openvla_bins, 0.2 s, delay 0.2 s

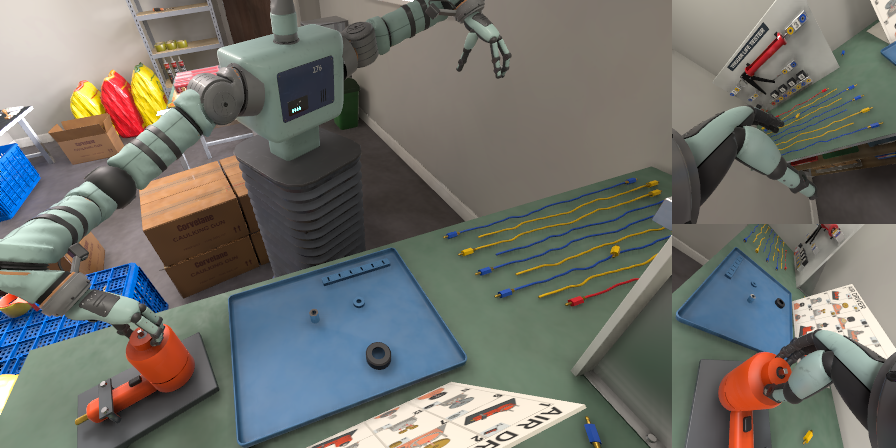R -318 183 543, 9 76 64, 98 3 -18, 33, tips 12 16 104, 21 61 105, 5 62 105. L 332 -356 762, 10 76 64, -67 -42 61, 81, tips 13 10 103, 18 -89 104, 3 -90 105. Base. Camera 609, -10 -76 -64

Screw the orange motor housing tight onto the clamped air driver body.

128 128 128 136 184 177 56 128 128 128 128 128 128 128 128 128 128 128 128 128 128 128 255 128 128 128 128 128 128 128 128 128 128 128 128
